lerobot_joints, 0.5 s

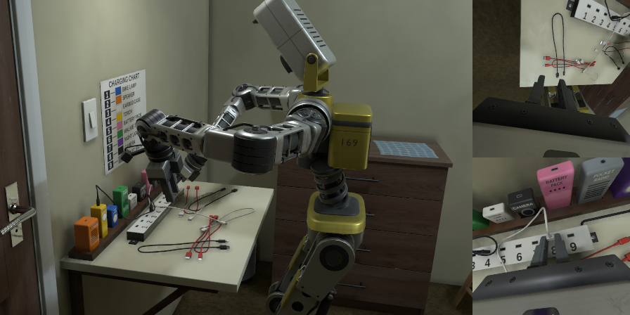R joints 88 30 -118 103 34 -59 99, 532 -114 59, 65 1 -76, 1 -100 0, 15. L joints 108 77 -106 106 115 -87 28, 374 316 213, -10 -34 -93, 1 -94 35, 27. Torso joints 425. Base. Camera -22 1434 672, 19 -94 -29, -98 -21 3
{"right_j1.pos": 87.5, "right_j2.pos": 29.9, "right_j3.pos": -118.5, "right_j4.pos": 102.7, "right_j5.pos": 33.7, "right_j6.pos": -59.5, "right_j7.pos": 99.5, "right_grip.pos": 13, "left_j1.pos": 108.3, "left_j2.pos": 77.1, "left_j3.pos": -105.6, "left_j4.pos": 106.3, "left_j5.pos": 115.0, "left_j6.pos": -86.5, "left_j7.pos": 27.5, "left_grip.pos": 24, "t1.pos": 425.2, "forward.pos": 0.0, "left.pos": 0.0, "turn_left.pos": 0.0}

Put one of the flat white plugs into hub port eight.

{"right_j1.pos": 84.6, "right_j2.pos": 29.2, "right_j3.pos": -118.7, "right_j4.pos": 100.7, "right_j5.pos": 31.0, "right_j6.pos": -58.5, "right_j7.pos": 100.5, "right_grip.pos": 0, "left_j1.pos": 108.2, "left_j2.pos": 76.9, "left_j3.pos": -105.6, "left_j4.pos": 106.0, "left_j5.pos": 115.0, "left_j6.pos": -86.5, "left_j7.pos": 27.5, "left_grip.pos": 24, "t1.pos": 425.0, "forward.pos": 0.0, "left.pos": 0.0, "turn_left.pos": 0.0}
